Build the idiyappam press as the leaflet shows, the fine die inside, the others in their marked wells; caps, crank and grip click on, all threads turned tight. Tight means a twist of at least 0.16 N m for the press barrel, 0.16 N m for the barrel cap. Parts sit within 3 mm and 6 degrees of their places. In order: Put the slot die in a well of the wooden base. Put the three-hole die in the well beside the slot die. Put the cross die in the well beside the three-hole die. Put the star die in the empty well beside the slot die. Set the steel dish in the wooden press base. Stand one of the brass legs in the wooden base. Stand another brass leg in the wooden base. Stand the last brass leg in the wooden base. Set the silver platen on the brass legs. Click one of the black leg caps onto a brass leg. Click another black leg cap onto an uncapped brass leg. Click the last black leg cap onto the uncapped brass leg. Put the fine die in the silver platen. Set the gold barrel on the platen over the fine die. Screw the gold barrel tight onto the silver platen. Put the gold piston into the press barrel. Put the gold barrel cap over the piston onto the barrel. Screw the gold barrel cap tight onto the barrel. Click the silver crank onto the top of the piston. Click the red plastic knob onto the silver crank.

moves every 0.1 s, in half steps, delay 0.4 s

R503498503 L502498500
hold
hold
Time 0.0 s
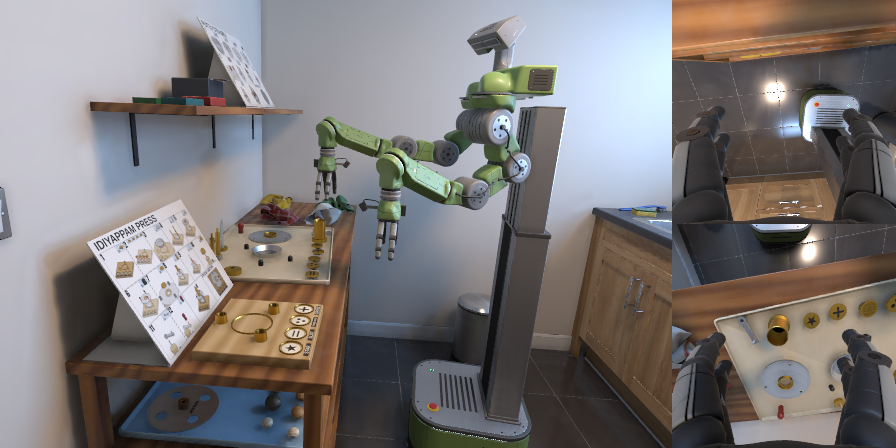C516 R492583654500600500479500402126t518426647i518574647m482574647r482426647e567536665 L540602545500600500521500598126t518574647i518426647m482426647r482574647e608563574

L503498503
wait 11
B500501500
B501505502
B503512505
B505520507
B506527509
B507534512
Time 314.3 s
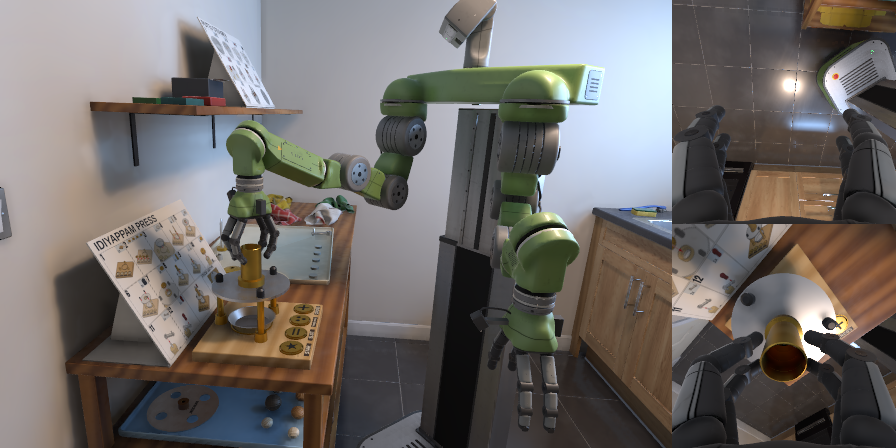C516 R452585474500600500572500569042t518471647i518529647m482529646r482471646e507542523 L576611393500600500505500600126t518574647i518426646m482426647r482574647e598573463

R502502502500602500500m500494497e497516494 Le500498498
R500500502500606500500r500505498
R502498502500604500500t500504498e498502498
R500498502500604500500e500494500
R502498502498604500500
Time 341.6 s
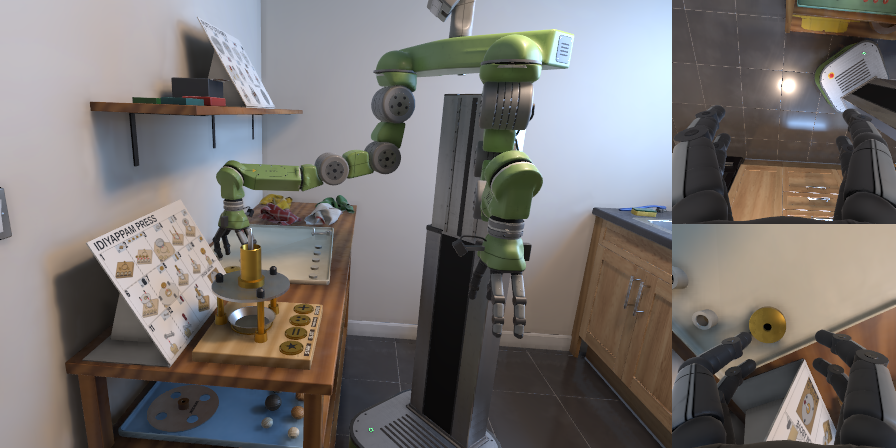C516 R421618561500600499590499457071t518456647i518543647m482543646r482457646e496548578 L575592426500600500504500600126t518574647i518426646m482426647r482574647e597553496

hold
hold
hold
hold
R502498500
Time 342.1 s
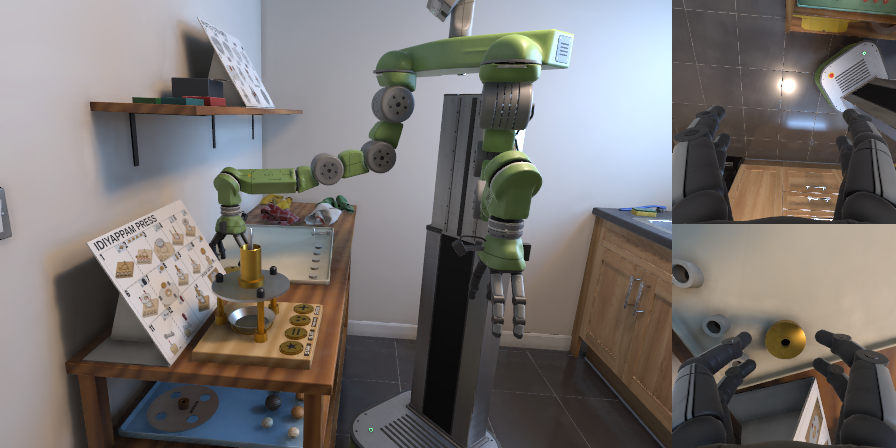C516 R418622565500600500594500467071t518456647i518543647m482543646r482457646e493548580 L575592426500600500504500600126t518574647i518426646m482426647r482574647e597553496

R502498498
hold
hold
hold
hold
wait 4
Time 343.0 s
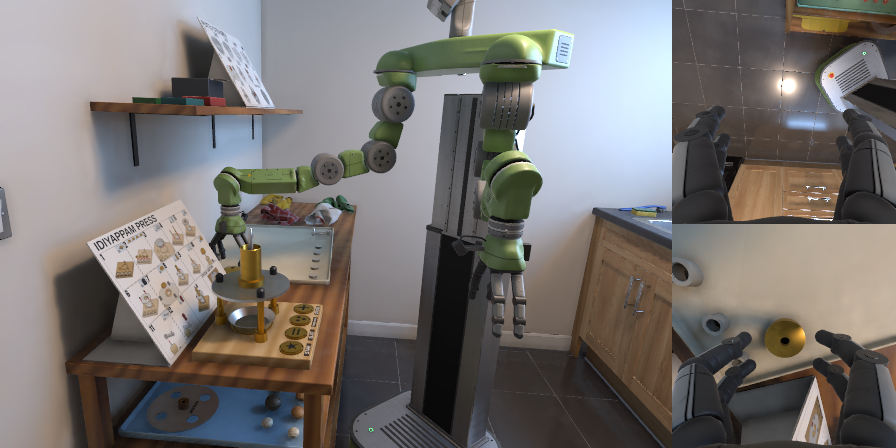C516 R418622565500600500594500467071t518456647i518543647m482543646r482457646e493548580 L575592426500600500504500600126t518574647i518426646m482426647r482574647e597553496

R504516501t500505500i500495500m500495500r500505500
R507534503
R507540503t500505500i500495500m500495500r500505500
R502532502500500500500t500505500i500495500m500495500r500505500
R502518502t500505500i500495500m500495500r500505500
Rt500505500i500495500m500495500r500505500
Rt500505500i500495500m500495500r500505500
R502498500t500505500i500495500m500495500r500505500
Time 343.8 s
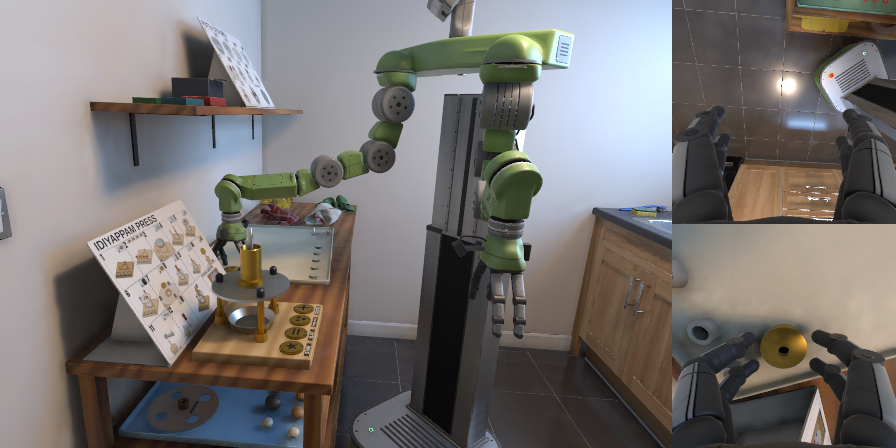C516 R418629565500600500594500467061t518461647i518539647m482538646r482462646e493550580 L575592426500600500504500600126t518574647i518426646m482426647r482574647e597553496

Rt500505500i500495500m500495500r500505500
Rt500505500i500495500m500495500r500505500
Rt500501500i500495500m500501500r500500501
Rt500504499i500494499m500495499r500505499
Rt500513496i500482495m500481495r500518495
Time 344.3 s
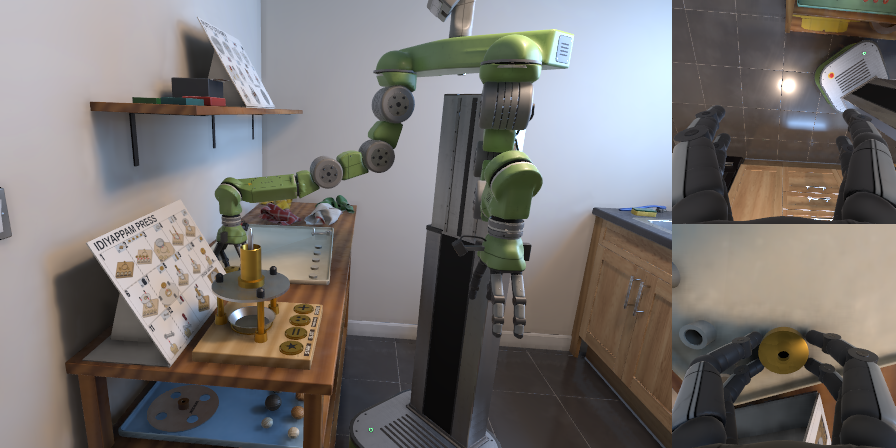C516 R418631565500600500594500467047t518469647i518532647m482532646r482468647e492551580 L575592426500600500504500600126t518574647i518426646m482426647r482574647e597553496

Rt500522493i500471489m500469490r500531489
Rt500524492i500467487m500467488r500534487
Rt500523492
hold
hold
R504476499500494500500
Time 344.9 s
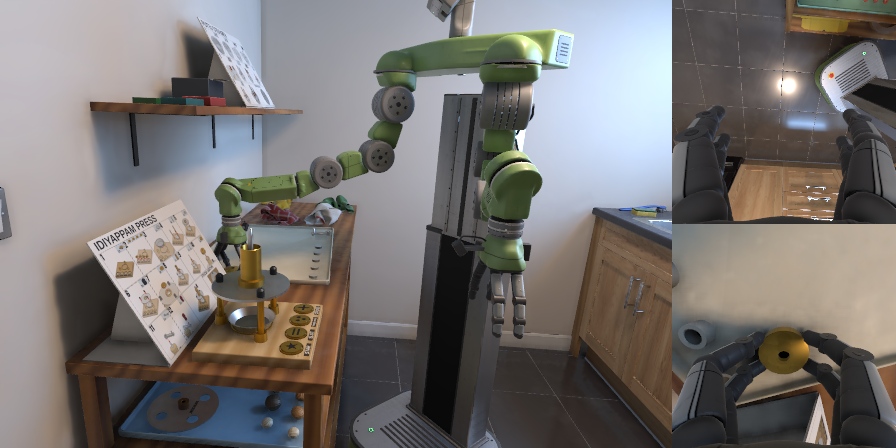C516 R418631565500600500594500467039t519472646i518528646m482529646r482471646e492551580 L575592426500600500504500600126t518574647i518426646m482426647r482574647e597553496

R507454495500488500500
R517432479500478500500
R533422463500470500500
R541414449500464500500
R546416445500462500500
R546418441500462498500
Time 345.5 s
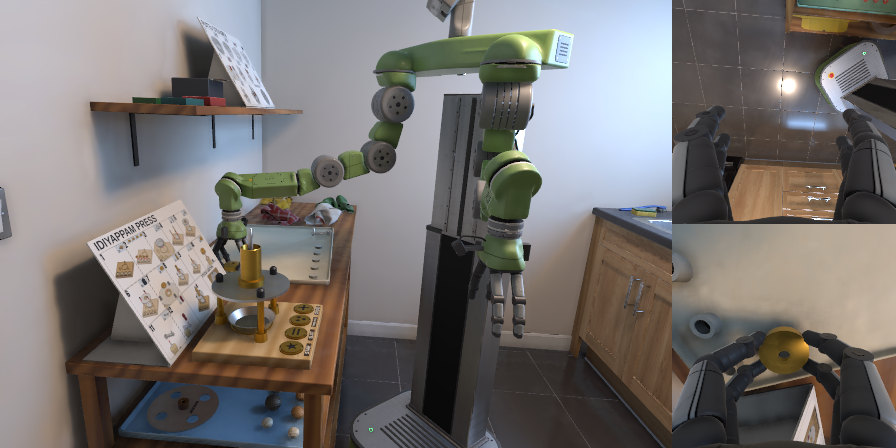C516 R419626565500600500596500471038t519473646i518528646m482528646r482472646e493550580 L575592426501600500504500600126t518574647i518426646m482426647r482574647e597553496

R544420441500462498500
R539420439500462498500
R539420437500460498500
R537420434500460498500
R534424432500462500500
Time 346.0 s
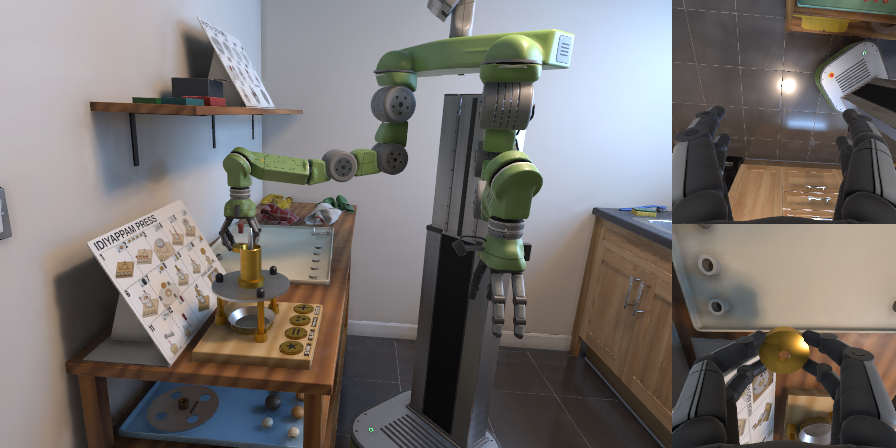C516 R429604551500600500600500504038t519473646i518528646m482528646r482472646e502545576 L575592426500600500504500600126t518574647i518426646m482426647r482574647e597553496

R531426427500462500500
R531430423500462500500e492470461
R528434419500462498500
R526442415500462498500
R523444412500462500500
